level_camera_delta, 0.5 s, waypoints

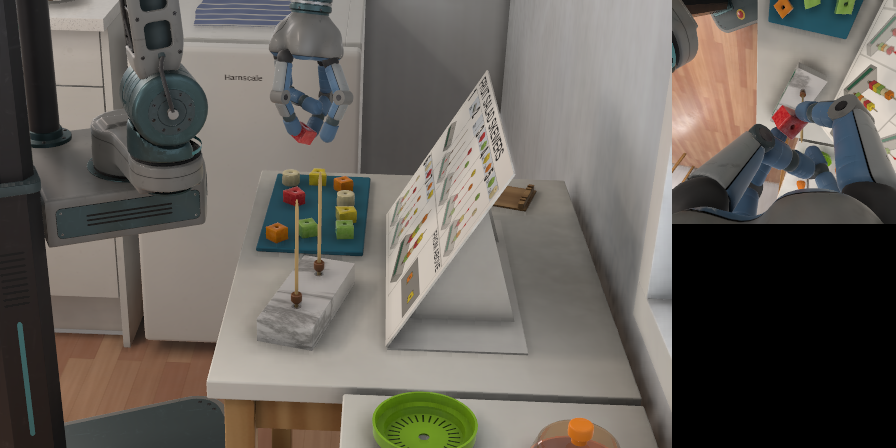R -42 570 1511, -9 96 -27, 79 -10 -60, 3, tips 0 28 121, 31 0 158, 0 51 158, -9 0 155. Base. Camera 810, 1 43 90, 100 -2 0

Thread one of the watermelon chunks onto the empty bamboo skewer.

R498494458484572466501t500499500i491500497m500500500r507500496 B500500500
